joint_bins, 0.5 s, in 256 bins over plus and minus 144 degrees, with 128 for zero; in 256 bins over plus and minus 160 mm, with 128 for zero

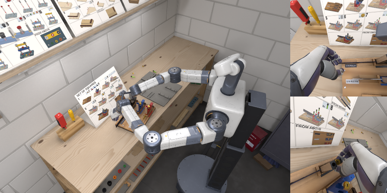R joints 80 3 -87 53 45 -96 105, 697 -61 92, 0 0 -100, 58 -81 0, 7, tips 15 31 124, 16 62 125, 7 44 68, -9 40 60, -21 39 55. L joints 86 36 -87 76 76 -62 67, 691 154 147, -13 -40 -91, -94 -25 24, 18, tips 15 -31 124, 21 -64 125, 4 -63 125, -12 -64 122, -27 -66 110. Torso joints 728. Base. Camera 172 970 1253, 26 -67 -70, -93 -36 -1

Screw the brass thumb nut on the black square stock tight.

128 143 126 147 131 154 93 30 128 124 128 128 132 128 128 128 128 128 128 128 128 128 128 128 128 128 128 128 128 128 49 128 128 128 128 128 128 128 128 128 128 128 128 128 128 128 128 128 128 128
